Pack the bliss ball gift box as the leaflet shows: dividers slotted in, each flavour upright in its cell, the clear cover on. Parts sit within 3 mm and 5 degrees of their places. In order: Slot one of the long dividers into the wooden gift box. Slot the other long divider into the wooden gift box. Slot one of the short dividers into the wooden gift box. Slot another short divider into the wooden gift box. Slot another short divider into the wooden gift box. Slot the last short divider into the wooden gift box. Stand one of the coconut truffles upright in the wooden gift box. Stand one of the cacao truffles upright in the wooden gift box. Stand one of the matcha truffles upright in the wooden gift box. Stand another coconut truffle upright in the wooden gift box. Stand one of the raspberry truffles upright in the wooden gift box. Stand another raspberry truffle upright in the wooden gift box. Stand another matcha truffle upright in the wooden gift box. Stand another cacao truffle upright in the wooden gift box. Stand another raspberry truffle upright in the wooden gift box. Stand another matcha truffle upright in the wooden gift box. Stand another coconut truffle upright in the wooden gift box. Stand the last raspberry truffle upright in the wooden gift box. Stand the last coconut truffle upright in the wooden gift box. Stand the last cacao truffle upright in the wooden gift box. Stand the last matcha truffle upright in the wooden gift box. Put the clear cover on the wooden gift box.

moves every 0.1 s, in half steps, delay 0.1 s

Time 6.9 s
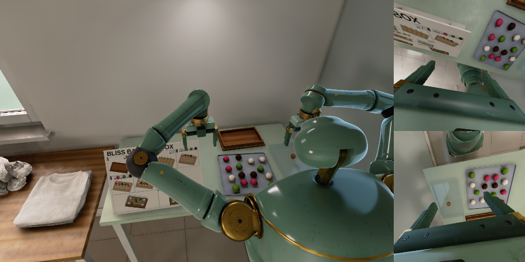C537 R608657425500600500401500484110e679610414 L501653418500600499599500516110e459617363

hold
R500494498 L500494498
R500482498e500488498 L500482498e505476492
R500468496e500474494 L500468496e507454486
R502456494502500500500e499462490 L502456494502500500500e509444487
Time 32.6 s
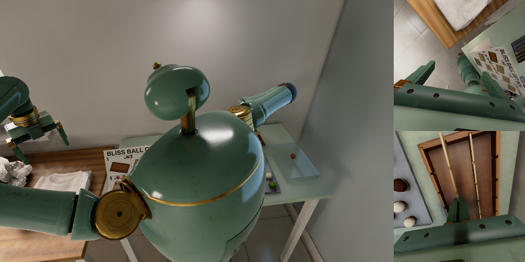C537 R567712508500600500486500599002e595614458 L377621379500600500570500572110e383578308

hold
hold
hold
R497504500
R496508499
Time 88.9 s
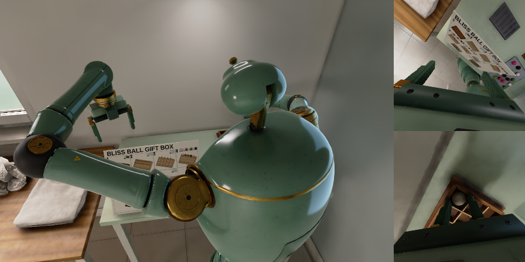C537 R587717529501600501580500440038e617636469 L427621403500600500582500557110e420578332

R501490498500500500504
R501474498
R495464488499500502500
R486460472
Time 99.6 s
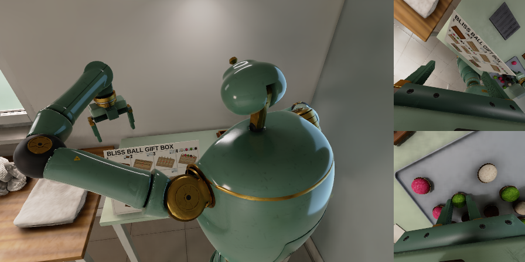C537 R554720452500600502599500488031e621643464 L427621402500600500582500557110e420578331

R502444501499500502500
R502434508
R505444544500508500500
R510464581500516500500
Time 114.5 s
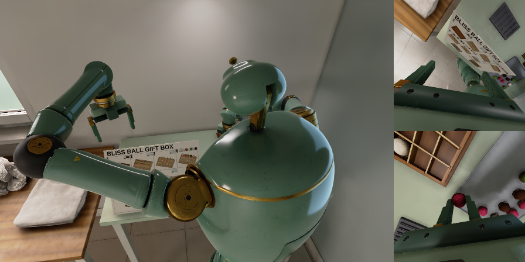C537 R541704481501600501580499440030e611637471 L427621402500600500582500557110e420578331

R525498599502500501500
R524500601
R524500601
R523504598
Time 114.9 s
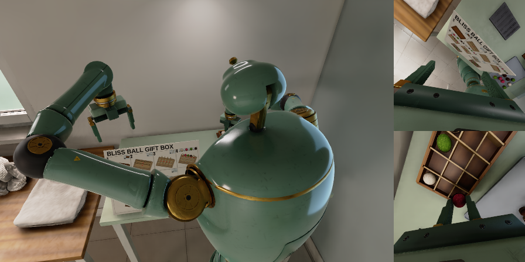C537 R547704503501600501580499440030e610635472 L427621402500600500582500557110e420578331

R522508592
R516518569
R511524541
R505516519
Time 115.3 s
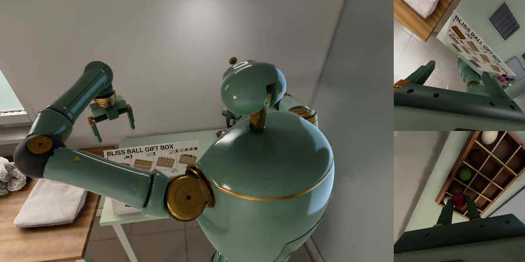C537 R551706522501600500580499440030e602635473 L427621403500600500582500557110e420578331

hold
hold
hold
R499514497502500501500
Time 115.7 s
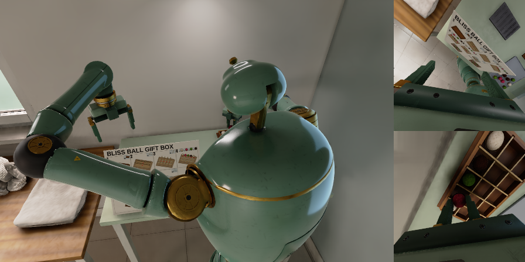C537 R552708525501600501580499440030e600636473 L427621403500600500582500557110e420578331

R499528497
R499530497
R500528500
R500522500
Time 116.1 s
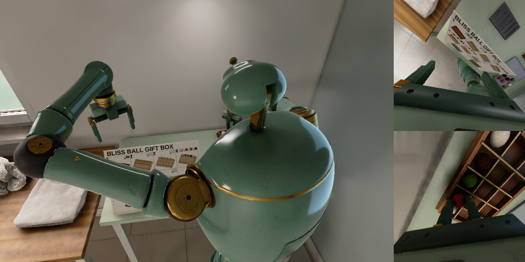C537 R552713524501600502580500440030e599638473 L427621403500600500582500557110e420578332

R500514500
R501508498
R501502498
hold
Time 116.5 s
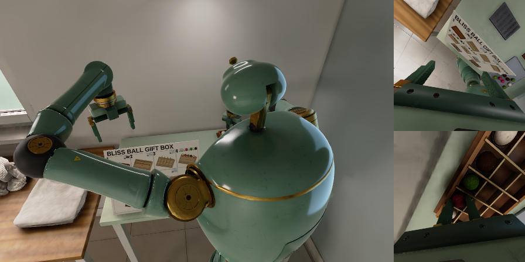C537 R552717524501600502580500440030e598640472 L427621403500600500582500557110e420578332

hold
R500498500499500502508
hold
hold
hold
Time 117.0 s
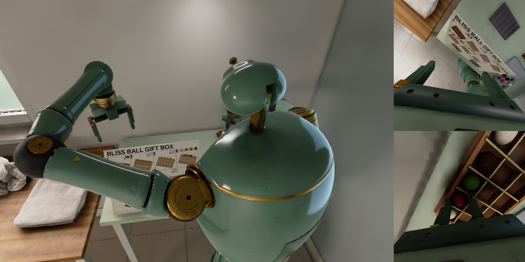C537 R552717524500600501580501440038e598640472 L427621403500600500582500557110e420578332

R501490498
R501474498
R501454498
R500436500497500501500
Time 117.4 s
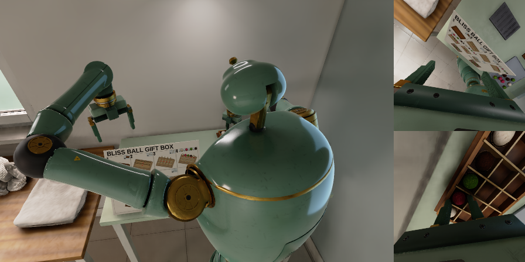C537 R552714524500600501580501440038e599639473 L427621403500600500582500557110e420578332

R500432500
R498440499
R501458498499500502500
R501480498
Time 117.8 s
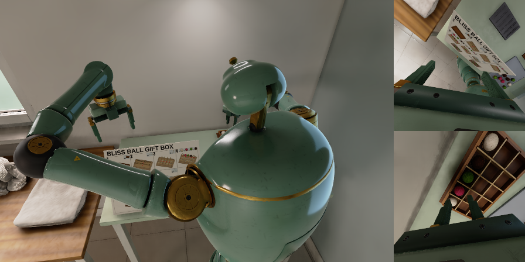C537 R552701524500600500580500440038e602632474 L427621403500600500582500557110e420578332

hold
hold
B499499500
B494496500
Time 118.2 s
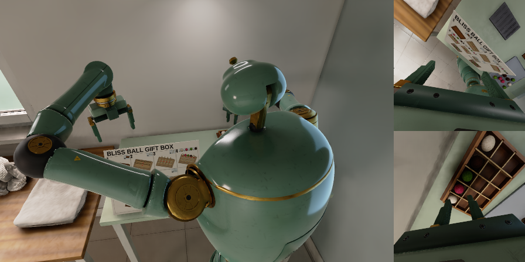C537 R552698524499600500580501440038e603631474 L427621403500600500582500557110e420578332

B485489500
B476483500
B471479501
B470478501
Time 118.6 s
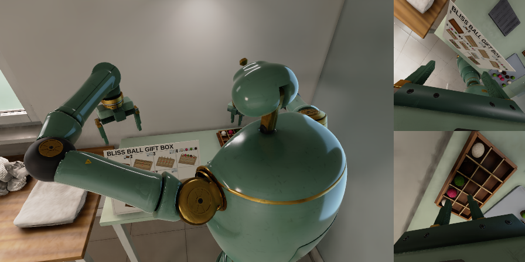C537 R561698521499600500580500440038e610631472 L436621399500600500582500557110e427578329

B474482501
B483488500
hold
hold
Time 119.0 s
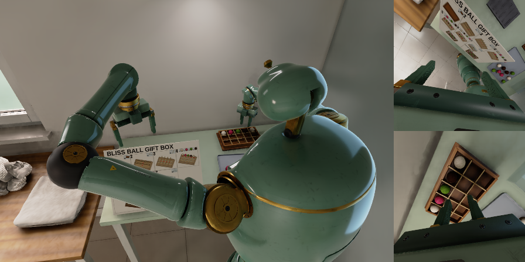C537 R572698517499600500580501440038e622631467 L448620395500600500582500557110e440578324

hold
hold
hold
hold
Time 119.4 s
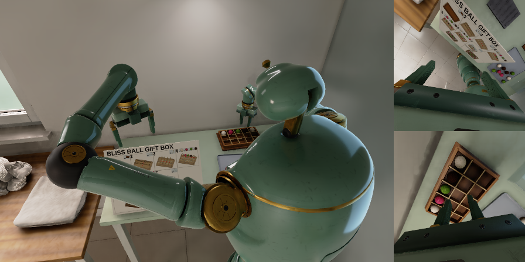C537 R571698517499600500580501440038e623631467 L447621395500600500582500557110e440578324

hold
hold
hold
hold
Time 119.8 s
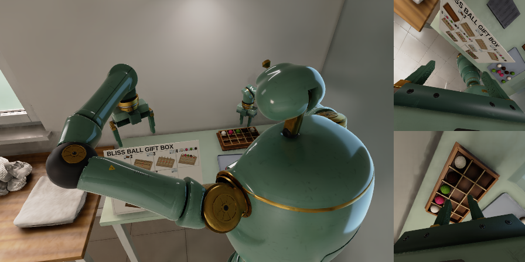C537 R571698517499600500580501440038e623631467 L447621395500600500582500557110e440578324

R491500479500496500504
R480502454501490498500
R470506430501484498500
R461506414499482497500
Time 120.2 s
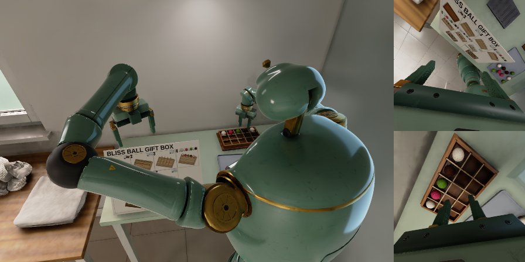C537 R568699511500600501583500444042e624632467 L447621395500600500582500557110e440578324

R458506407499480497500
R455508404500478500500
R455508404498480499500
R455506404498480499500
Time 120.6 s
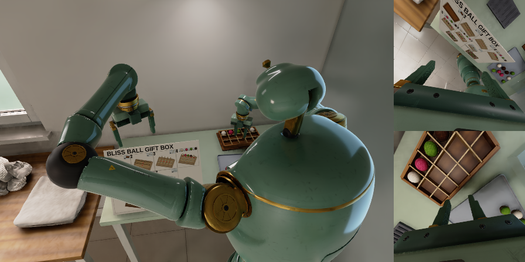C537 R559701490501600501591500458042e626633466 L447621395500600500582500557110e440578324

R455506404498478499500
R455506404500478500500
R457508405500478500500
R457510405498476499500
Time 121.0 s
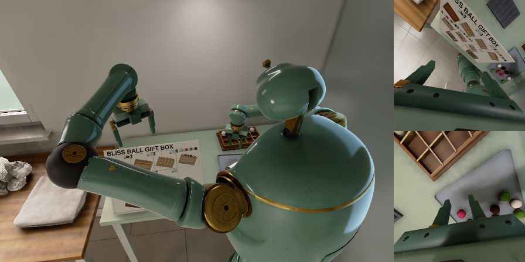C537 R549702469501600502596499473042e621636466 L447621395500600500582500557110e440578324

R459516413497478501500
R465526423499482502500
R477534448500490500500
R487534470
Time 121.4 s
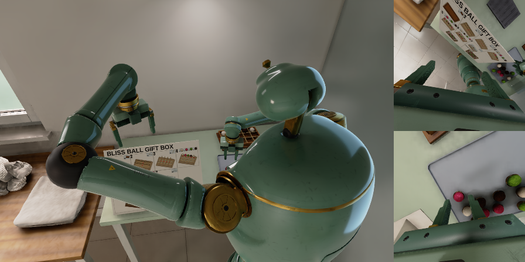C537 R541707451501600501599500488042e611641466 L447621395500600500582500557110e440578324

R494522485
hold
hold
hold
R500522500
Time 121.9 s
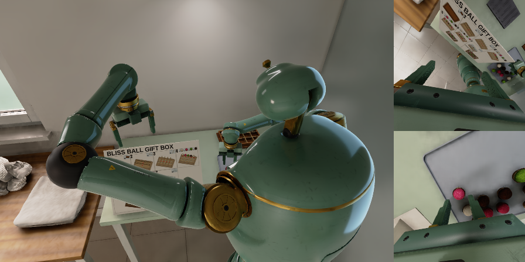C537 R539711449501600501599499488042e608644464 L447621395500600500582500557110e440578324

R499544502
R500544500
R500534500
R500518500
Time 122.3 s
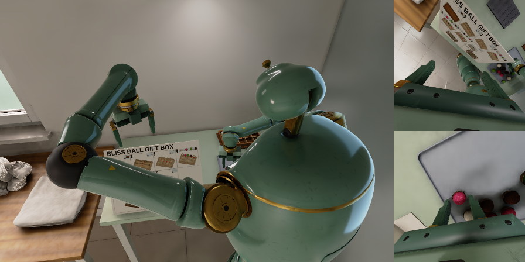C537 R539718449501600501599499488042e608648463 L447621395500600500582500557110e440578324

hold
hold
R500498500500500500486
hold
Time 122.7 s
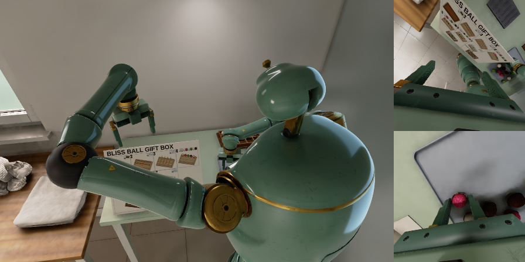C537 R539720449501600501599499488042e608649462 L447621395500600500582500557110e440578324

hold
hold
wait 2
R501482498
R501464498
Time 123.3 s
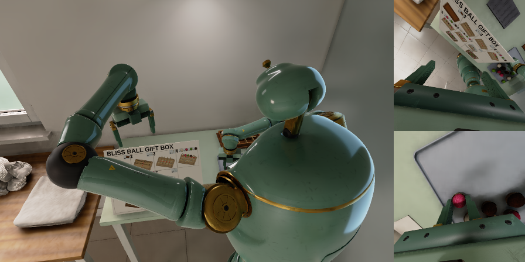C537 R539720449501600501599499488030e608649462 L447621395500600500582500557110e440578324

R502446501501500503500
R505436507
R526446535500508500500
R547462563500514500500
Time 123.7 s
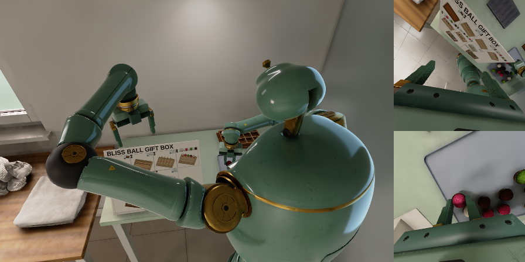C537 R540709449500600501599500488030e609644465 L447621395500600500582500557110e440578324

R559478579500518500500
R562492585500520500500
R562498585500520500500
R562498585500520500500
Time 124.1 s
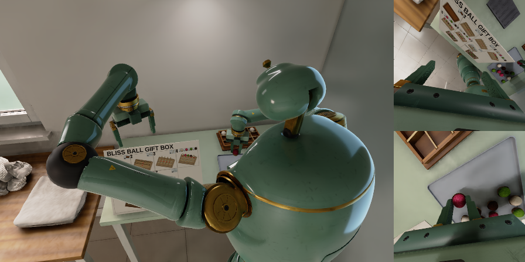C537 R551704466500600501597501475030e623638465 L447621395500600500582500557110e440578324

R562500585500518500500
R564500586500518500500
R564498586500520500500
R562498585503520499500
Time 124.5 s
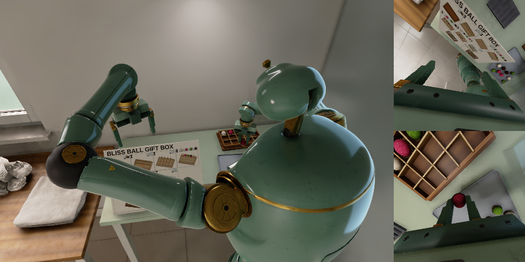C537 R565704485500600501592500461030e633635464 L447621395500600500582500557110e440578324

R560500584503518499500
R560500584500520500500
R559502583500522500500
R554508576503520499500
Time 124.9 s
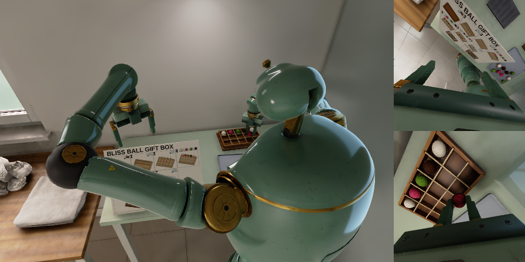C537 R579704504500600500585500448030e636633463 L447621395500600500582500557110e440578324

R540516555503512499500
R526522535
R513514519
hold
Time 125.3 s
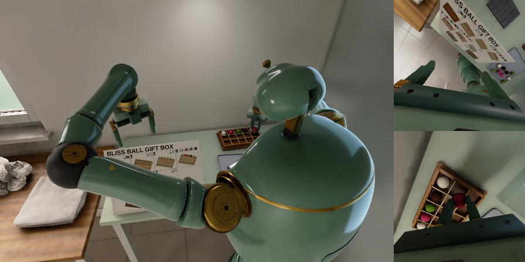C537 R588708517500600501580500440030e634634464 L447621395500600500582500557110e440578324

hold
hold
R501514498
R499528497
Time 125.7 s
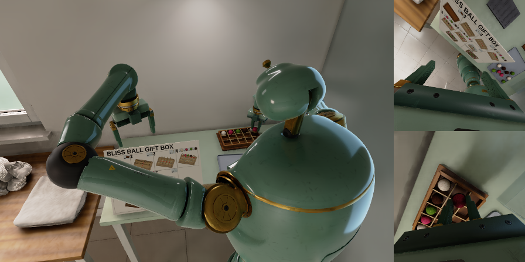C537 R589708518501600501580500440030e633634464 L447621395500600500582500557110e440578324

R498532499
R500528500
R501522498
R500514500
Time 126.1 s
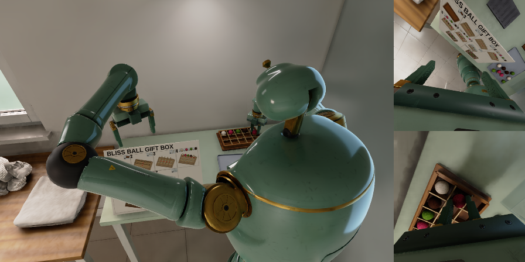C537 R589715518501600501580500440030e631638463 L447621395500600500582500557110e440578324

R500506500
hold
hold
R501500498500500500508
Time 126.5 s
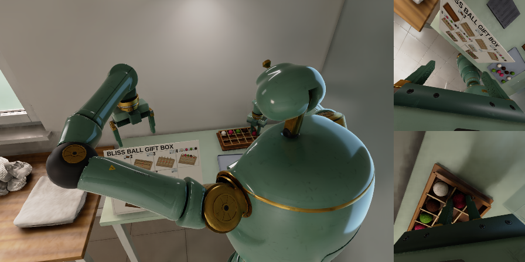C537 R589717518501600501580500440030e631639463 L447621395500600500582500557110e440578324

hold
hold
hold
R500490500500500500504
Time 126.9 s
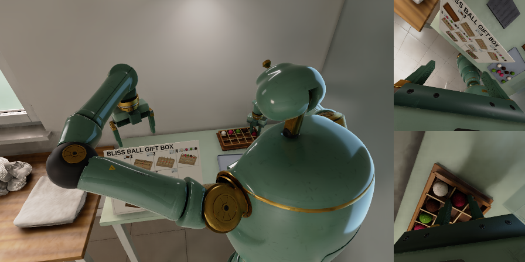C537 R589717518501600501580500440038e631639463 L447621395500600500582500557110e440578324

R500476500
R500464488
R499460469
R496466445497494501500
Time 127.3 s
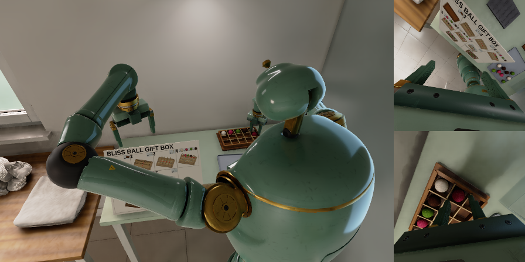C537 R588711516501600502580500440042e633636463 L447621395500600500582500557110e440578324

R493480423497482501500
R490492407498476499500
R490498400498476499500
R491500398497478501500
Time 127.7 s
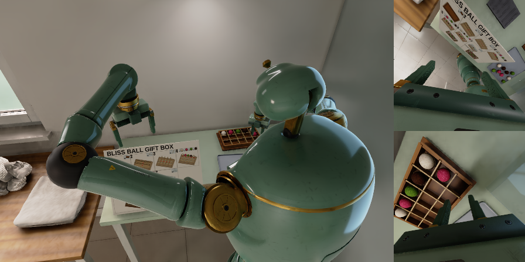C537 R587707499501600501587500451042e643633460 L447621395500600500582500557110e440578324

R491500398497478501500
R491500398498478499500
R491502398498478499500
R491502398498478499500
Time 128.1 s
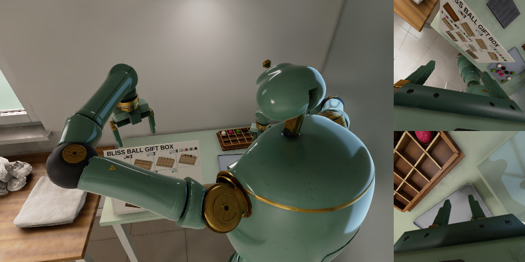C537 R584707477501600501594500466042e650631456 L447621395500600500582500557110e440578324

R491502398498476499500e506498497
R492504404497476501500
R491510414497480501500
R494520430498486499500
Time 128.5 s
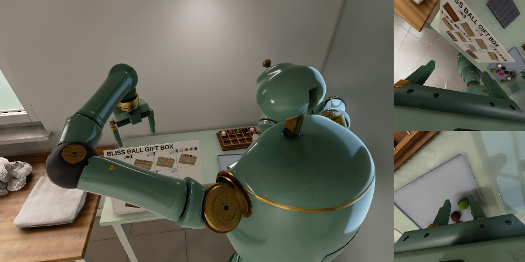C537 R583708455500600501599500483042e651632455 L447621395500600500582500557110e440578324

R494528453
R498524476
R500510488
hold
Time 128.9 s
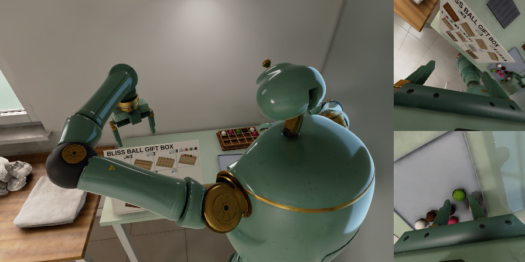C537 R582713446501600500599499487042e649636455 L447621395500600500582500557110e440578324

R500500500
hold
R500508500
R500526500
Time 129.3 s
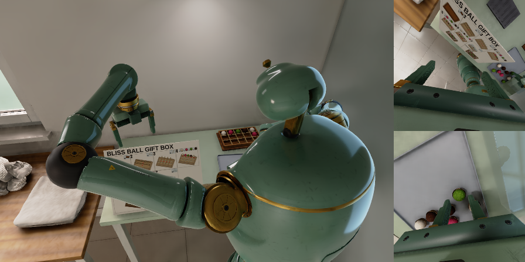C537 R581713446501600500599499487042e649636455 L447621395500600500582500557110e440578324

R500534500
R500530500
R500520500
hold
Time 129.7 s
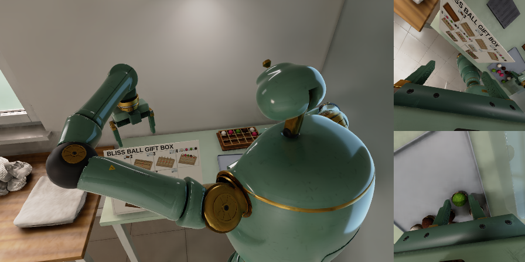C537 R581720446501600500599499487042e648639455 L447621395500600500582500557110e440578324

hold
R500498500502500501486
hold
hold
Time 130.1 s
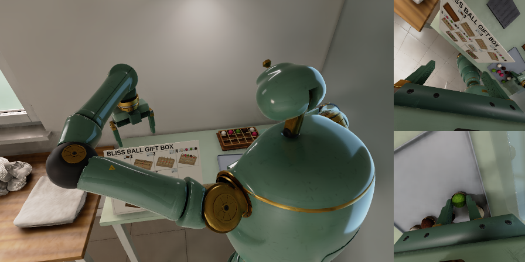C537 R581720446500600501599500487031e648640455 L447621395500600500582500557110e440578324

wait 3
R500482500
R500464500
R500448500
R502438505
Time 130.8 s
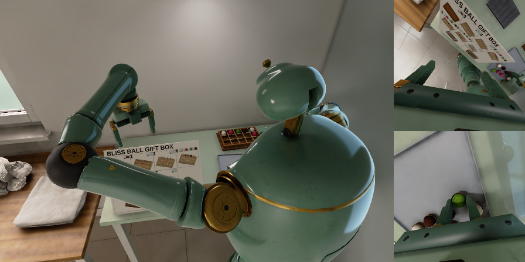C537 R581716447500600501599500487031e649638455 L447621395500600500582500557110e440578324

R499444538500506500500
R496460573499514502500
R493478595497520501500
R492492603500524500500
